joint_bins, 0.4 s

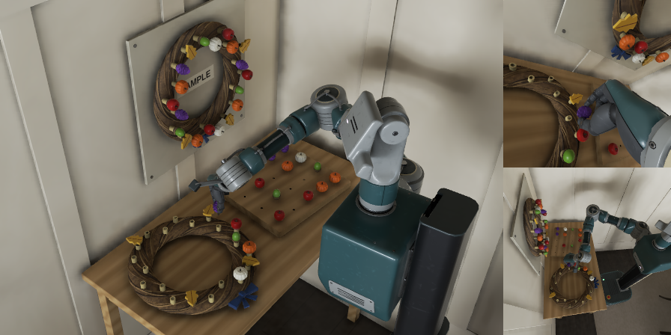R joints 91 38 -108 109 48 -87 113, 557 -132 136, 2 -1 -100, 81 -58 2, 13, tips 15 26 124, 15 65 125, 7 44 65, -10 41 59, -21 41 53. Torso joints 656. Base. Camera -247 903 1317, 43 -65 -62, -83 -56 0

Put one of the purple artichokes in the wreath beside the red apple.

123 125 122 124 122 134 133 0 128 128 128 128 128 128 128 128 128 128 128 128 128 128 128 128 128 128 128
